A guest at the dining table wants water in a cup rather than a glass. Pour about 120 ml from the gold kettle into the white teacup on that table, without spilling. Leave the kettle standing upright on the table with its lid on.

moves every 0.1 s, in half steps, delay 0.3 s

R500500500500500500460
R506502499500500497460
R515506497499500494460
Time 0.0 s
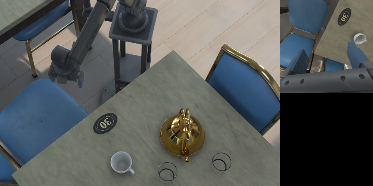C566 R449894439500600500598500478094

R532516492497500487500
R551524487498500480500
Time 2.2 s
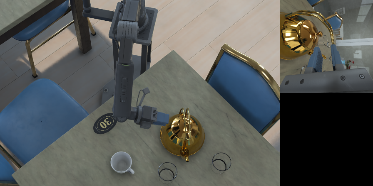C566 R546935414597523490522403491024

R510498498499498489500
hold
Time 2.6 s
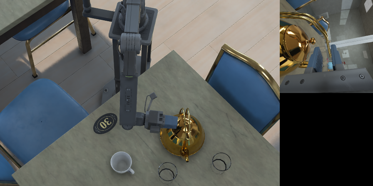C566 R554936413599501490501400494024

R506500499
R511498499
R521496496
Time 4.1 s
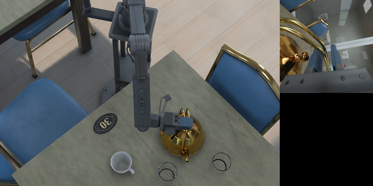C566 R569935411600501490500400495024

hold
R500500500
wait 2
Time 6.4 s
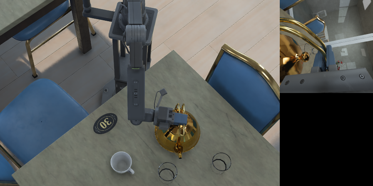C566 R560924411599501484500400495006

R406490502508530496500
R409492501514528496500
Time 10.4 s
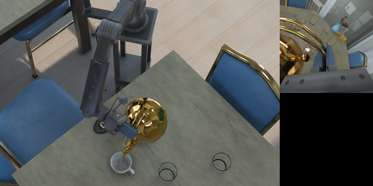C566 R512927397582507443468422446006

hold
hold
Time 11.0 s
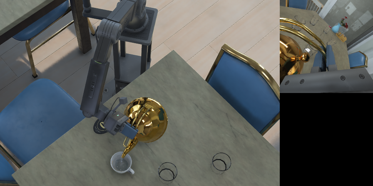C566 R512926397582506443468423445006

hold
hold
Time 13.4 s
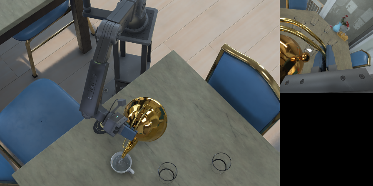C566 R511926395582507444467426442006

hold
hold
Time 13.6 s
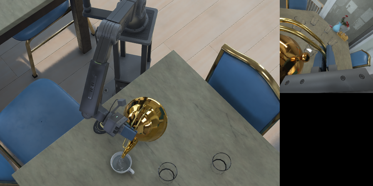C566 R511926395582507444467426442006

hold
hold
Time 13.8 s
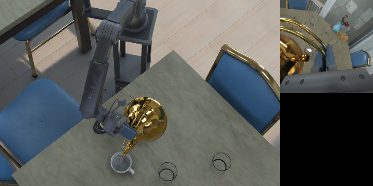C566 R511926395582507444467426442006

hold
hold
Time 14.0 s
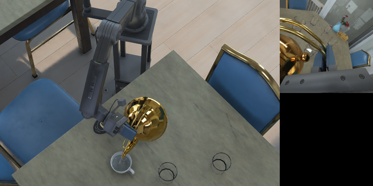C566 R511926395582507444467426442006

hold
hold
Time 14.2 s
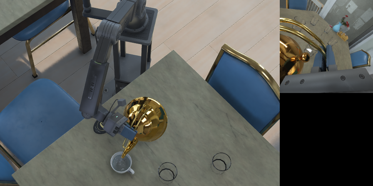C566 R511926395582507444467426442006

hold
R500498503
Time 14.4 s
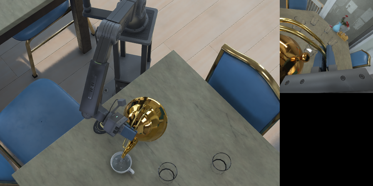C566 R511926395582507444467426442006

R502498507500500500500
R506500512495500503500
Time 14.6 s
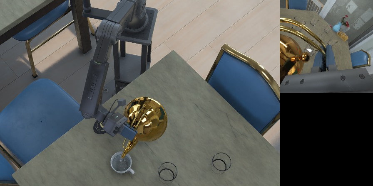C566 R511926395582507444467426442006

R512502520487500507500
R517504529481500511500
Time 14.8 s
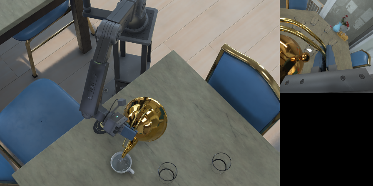C566 R511926396582507444467426442006

R521504535476498514500
R520504536473498517500
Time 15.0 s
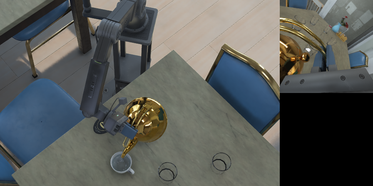C566 R512927397582507443469422446006

R520504536472498516500
R521502540472498516500
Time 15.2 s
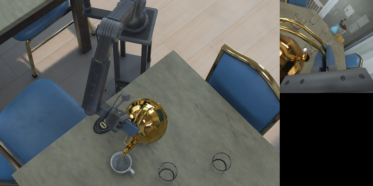C566 R514927400582505442473416454006

R530498549472498516500
R535496562473500517500
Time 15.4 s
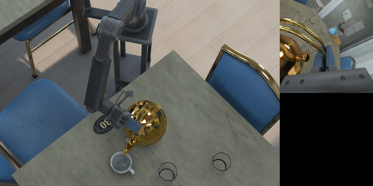C566 R516928404582505442480409464006

R539494570476500514500
R539498570480498512500
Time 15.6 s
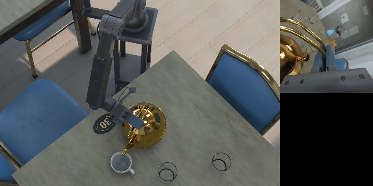C566 R518929408581503442486404475006

R535510559487498507500
R528524545493498502500
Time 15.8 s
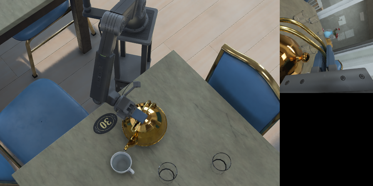C566 R522928415581502441492401485006

R516530528
R506526512
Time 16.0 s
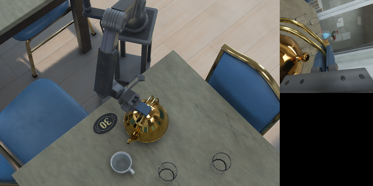C566 R526928422581501441496400493006

R500518503502500501500
R500510500
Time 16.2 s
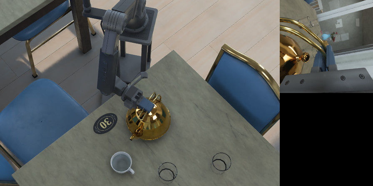C566 R529932427581500442496400495006

R500504500
hold
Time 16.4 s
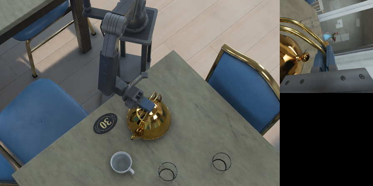C566 R529935427581501442497400495006

hold
hold
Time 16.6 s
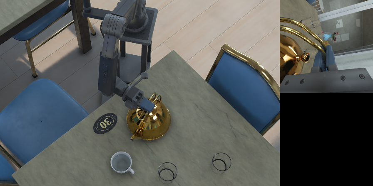C566 R529935427581501442497400495006

hold
R500498500504500498500
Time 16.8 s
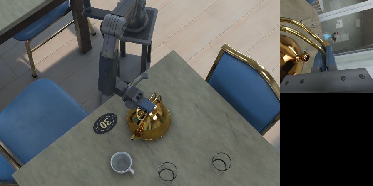C566 R529935427581501442497400495006

hold
hold
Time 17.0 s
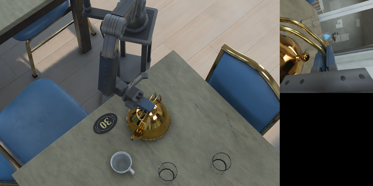C566 R529935427581501442497400495006

hold
R500498500504500498500
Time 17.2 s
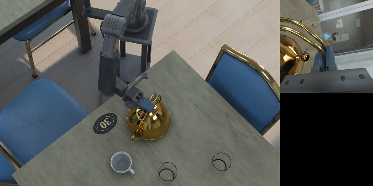C566 R529935427581501442497400495006

hold
hold
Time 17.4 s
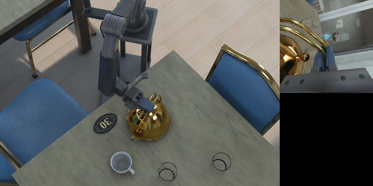C566 R529935427581501442497400495006

hold
hold
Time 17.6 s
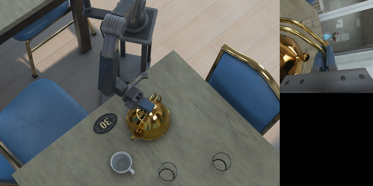C566 R529935427581501442497400494006

R500500500500500500518
hold
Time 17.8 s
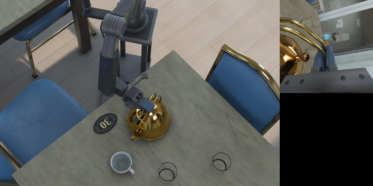C566 R529935427581501442497400494006

R500500500500500500500
hold
